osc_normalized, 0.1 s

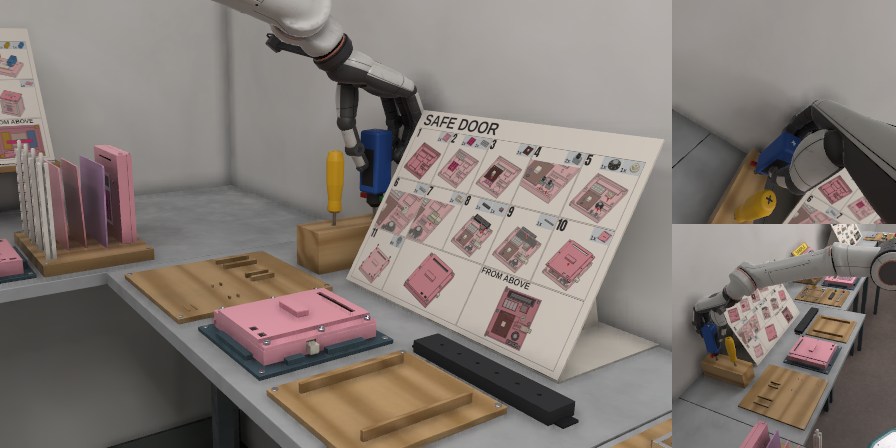R 600 -649 176, 10 -12 -99, 54 -83 15, 43, tips 22 35 177, 30 99 178, 6 100 178, -18 95 173, -39 98 155. Base. Camera -609 -557 362, 97 -2 -25, -2 -100 1

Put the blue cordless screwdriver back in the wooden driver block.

[0.000, 0.000, 0.000, 0.000, 0.000, 0.000, 0.24, 0.000, 0.000, 0.000, 0.000, 0.000, 0.000, 0.000, -0.006, 0.000, 0.000, 0.006, 0.000, 0.000, 0.006, 0.000, 0.000, 0.000, 0.000]
